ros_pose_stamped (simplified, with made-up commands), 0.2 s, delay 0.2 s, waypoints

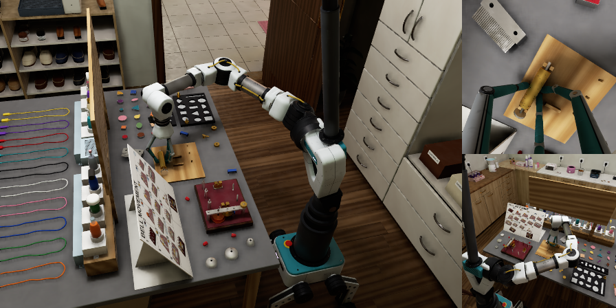R 631 -304 30, 0 0 -100, -100 1 0, 21, tips 0 -31 200, 9 5 200, -8 5 200. Base. Camera 758 982 1228, -23 -71 -67, -96 26 6
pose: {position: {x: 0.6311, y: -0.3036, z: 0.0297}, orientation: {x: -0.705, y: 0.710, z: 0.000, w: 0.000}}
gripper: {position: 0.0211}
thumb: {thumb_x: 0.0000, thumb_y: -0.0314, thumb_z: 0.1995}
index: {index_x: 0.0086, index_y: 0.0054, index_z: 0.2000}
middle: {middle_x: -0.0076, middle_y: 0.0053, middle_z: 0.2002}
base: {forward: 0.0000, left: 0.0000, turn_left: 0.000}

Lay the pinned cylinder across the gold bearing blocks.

pose: {position: {x: 0.6313, y: -0.3036, z: 0.0287}, orientation: {x: -0.707, y: 0.707, z: -0.003, w: 0.001}}
gripper: {position: 0.0112}
thumb: {thumb_x: 0.0000, thumb_y: -0.0145, thumb_z: 0.1955}
index: {index_x: -0.0116, index_y: -0.0064, index_z: 0.1908}
middle: {middle_x: 0.0131, middle_y: -0.0072, middle_z: 0.1902}
base: {forward: 0.0000, left: -0.0002, turn_left: 0.000}
